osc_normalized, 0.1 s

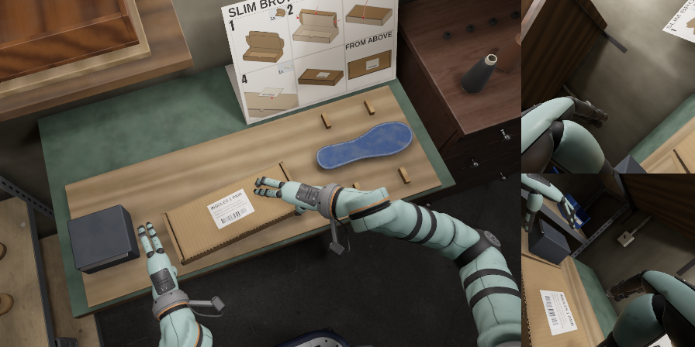R 488 -41 160, 30 30 -91, 65 64 42, 81, tips 13 -11 103, 18 85 105, 3 90 105. L 489 215 140, 70 8 -71, -70 -8 -71, 81, tips 12 11 103, 18 -89 104, 3 -89 106. Base. Camera 244 88 993, 35 -13 -93, -36 -93 0

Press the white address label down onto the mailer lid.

done
